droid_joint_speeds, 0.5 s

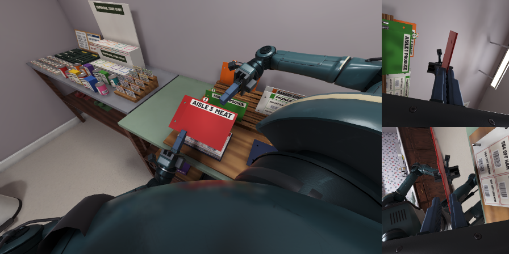R joints 73 96 -81 100 153 -85 -17, 330 -356 233, -3 88 -47, 20 -45 -87, 16. L joints 48 8 -106 89 77 56 -125, 343 -192 149, 37 -78 50, -21 45 87, 2. Torso joints 390. Base. Head -35 49. Camera 93 -45 515, 54 -38 -75, -58 -81 0

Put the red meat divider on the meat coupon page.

[0.10, -0.45, 0.18, -0.24, -0.57, -0.07, 0.24, 0.86, -0.02, -0.01, 0.04, 0.00, 0.20, -0.26, -0.15, 1.00, 0.000, 0.000, 0.000, 0.000, 0.00, 0.00]
